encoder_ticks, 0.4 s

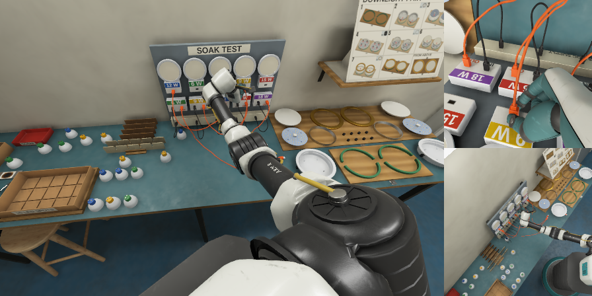R joints 48 19 48 -24 -67 -125, 614 -581 246, 47 -88 -11, -4 10 -99, 0, tips 17 40 123, 16 57 126, 7 45 63, -10 43 56, -22 42 51. Torso joints 438. Base. Head -36 50. Camera 52 -48 717, 52 -38 -76, -59 -81 0
2596,2267,2597,1780,1282,623,0,17,40,123,16,57,126,7,45,63,-10,43,56,-22,42,51,438,0,0,2048,1638,2614

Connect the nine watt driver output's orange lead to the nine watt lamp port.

2628,2268,2540,1769,1316,629,0,18,67,110,22,25,109,7,45,63,-10,43,56,-21,42,51,438,0,0,2048,1638,2614
